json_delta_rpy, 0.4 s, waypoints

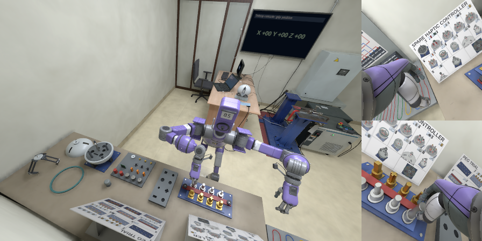R 493 -100 112, 0 0 -100, 100 0 0, 17, tips 15 31 124, 24 63 125, 6 63 125, -10 43 56. L 530 354 243, 0 0 -100, -100 0 0, 50, tips 15 -14 124, 24 -80 125, 6 -79 125, -10 -40 66. Base. Camera 961 -102 1000, -75 -21 -63, -31 95 6

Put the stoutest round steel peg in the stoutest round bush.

{"right": {"position": {"x": 0.0, "y": 0.0, "z": -8.8}, "grip": 0.02, "thumb": {"thumb_x": 1.5, "thumb_y": 19.1, "thumb_z": -6.1}, "index": {"index_x": -2.2, "index_y": -10.2, "index_z": -3.0}, "middle": {"middle_x": -1.0, "middle_y": -10.1, "middle_z": -3.4}, "ring": {"ring_x": 0.0, "ring_y": 0.1, "ring_z": 0.0}}, "left": {"position": {"x": -0.1, "y": 0.0, "z": 0.1}, "thumb": {"thumb_x": 0.1, "thumb_y": 0.1, "thumb_z": 0.0}, "middle": {"middle_x": 0.0, "middle_y": -0.7, "middle_z": -0.1}, "ring": {"ring_x": 0.0, "ring_y": 0.4, "ring_z": -0.3}}, "base": {"forward": 0.2, "left": 0.2, "turn_left": 0.0}}
